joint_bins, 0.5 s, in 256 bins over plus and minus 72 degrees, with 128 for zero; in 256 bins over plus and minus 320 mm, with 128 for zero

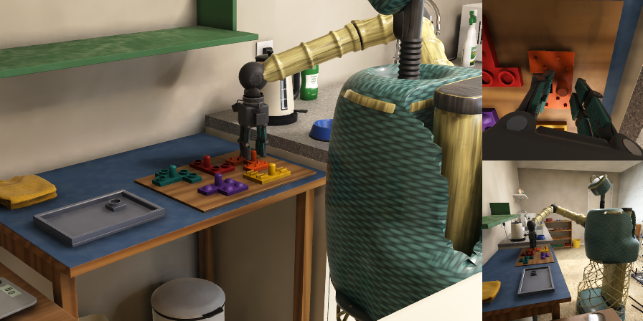R joints 119 42 55 108 107 70 -108, 713 -184 50, 0 0 -100, -26 -97 0, 40. Torso joints 556. Camera -773 1194 709, 71 -63 -32, -67 -75 0

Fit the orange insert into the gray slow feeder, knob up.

128 128 128 128 128 128 128 0 128
